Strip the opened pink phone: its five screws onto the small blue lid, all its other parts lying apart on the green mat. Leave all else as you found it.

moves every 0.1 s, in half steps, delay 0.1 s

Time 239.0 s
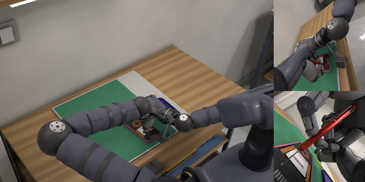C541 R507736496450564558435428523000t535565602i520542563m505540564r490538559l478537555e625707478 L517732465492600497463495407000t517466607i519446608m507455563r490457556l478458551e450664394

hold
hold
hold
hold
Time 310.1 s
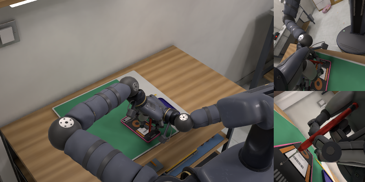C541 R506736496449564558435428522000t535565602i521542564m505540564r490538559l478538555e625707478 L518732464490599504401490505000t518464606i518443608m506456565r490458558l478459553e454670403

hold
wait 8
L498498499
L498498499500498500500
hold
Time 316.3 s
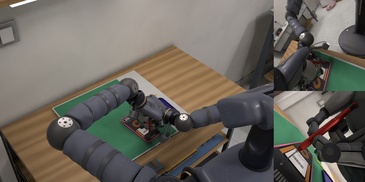C541 R507736496449564558435428522000t535565602i521542564m505540564r490538559l478538555e625707478 L518732464490599503401490497000t517464606i518443608m506456566r490458559l479459554e453668402

hold
L500500500500498500500
L502500501500498500500
hold
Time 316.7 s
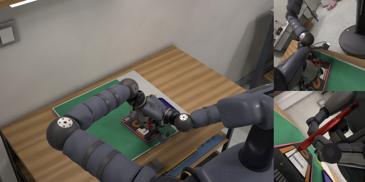C541 R507736496449564558435428522000t535565602i521542564m505540564r490538559l478538555e625707478 L518732464490599503401490495000t517464606i518443608m506456566r490458559l479459554e453668402

hold
hold
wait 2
L500500500500498500500
L497500500
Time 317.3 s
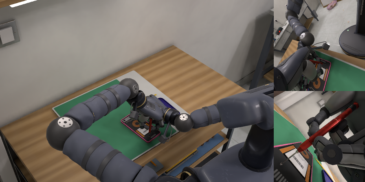C541 R506736496449564558435428522000t535565602i521542564m505540564r490538559l478538555e625707478 L518732464490599503401490495000t517464606i518443608m506456566r490458559l479459554e453668402

L497500500500496500500
hold
hold
hold
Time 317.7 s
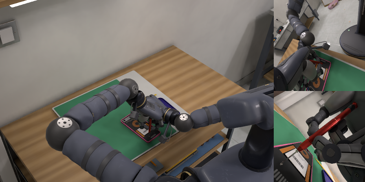C541 R506736496449564558435428522000t535565602i521542564m505540564r490538559l478538555e625707478 L518732464490599503401490493000t517464606i518443608m506456566r490458559l479459554e453668402

hold
hold
hold
L500502500502498501500
hold
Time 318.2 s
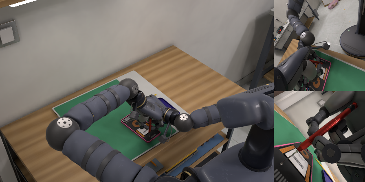C541 R507736496449564558435428522000t535565602i521542564m505540564r490538559l478538555e625707478 L518732464489599503401490493000t517464606i518443608m506456566r490458559l479459554e453668402

L500500500500498500500
L502500501
L502500501500498500500
hold
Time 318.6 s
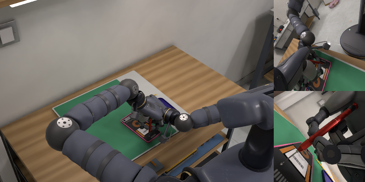C541 R506736496449564558435428522000t535565602i521542564m505540564r490538559l478538555e625707478 L518732464489599503401489491000t517464606i518443608m506456566r490458559l479459554e453668401

hold
hold
hold
L500502500500498500500
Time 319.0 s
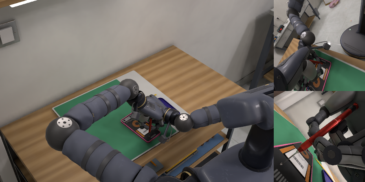C541 R506736496449564558435428522000t535565602i521542564m505540564r490538559l478538555e625707478 L518732464489599503401489491000t517464606i518443608m506456566r490458559l479459554e453668401

L500502500500494500500
L498502499500492500500
L498502499500488500500
L498504499500484500500
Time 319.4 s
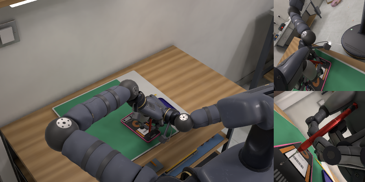C541 R507736496449564558435428522000t535565602i521542564m505540564r490538559l478538555e625707478 L518732464489599503402489486000t517464606i518443608m506456566r490458559l479459554e453667401

L498504499500482500500t502496498i501503498r500500499
L498502499500480500500i501504498m500500499l500500499
L498502499500478500500t501495498m500499498r500499498
L500502500500476500500l500499499
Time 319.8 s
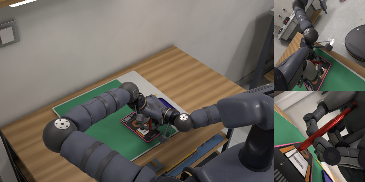C541 R507736496449564558435428522000t535565602i521542564m505540564r490538559l478538555e625707478 L518732464489599501405489472000t518464606i519443608m506456566r490458558l479459553e452666399

L500502500500476500500l500499499
L498502499500482500500e499486494
L498502499500488500500
hold
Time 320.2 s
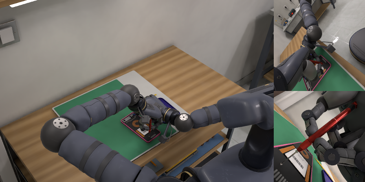C541 R507736496449564558435428522000t535565602i521542564m505540564r490538559l478538555e625707478 L517732464489599499410490458000t518464606i519443608m506455564r490457557l478458552e451664397

L500502500
hold
hold
hold
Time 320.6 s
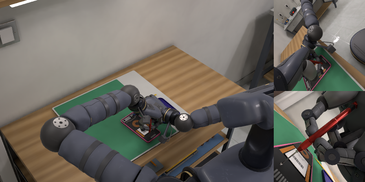C541 R507736496449564558435428522000t535565602i521542564m505540564r490538559l478538555e625707478 L517732464489599499411490456000t518464606i519443607m506455564r490457557l478458552e451663397

L500502500500494500500
L500502500500488500500
L498502499500480500500
L498502499500474500500
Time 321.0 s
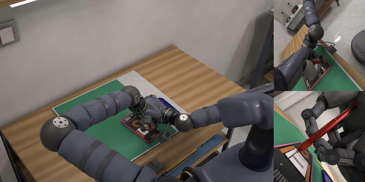C541 R506736496449564558435428522000t535565602i521542564m505540564r490538559l478538555e625707478 L517732464489599499414490451000t518464606i519443607m506455564r490457557l478458552e451662397

L500502500500472500500
L500502500500470500500e505474497
L500502500500470500500
L498502499500472500500
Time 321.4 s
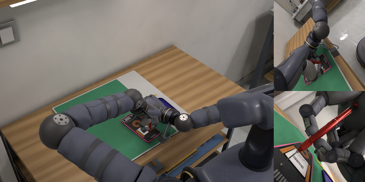C541 R506736496449564558435428522000t535565602i521542564m505540564r490538559l478538555e625707478 L517732464490599496426490433000t518464606i519443607m506455564r490457557l478458552e452658395

L498502499500472500500
L500502500500470500500
L500502500500470500500
L500502500500472500500e509484505
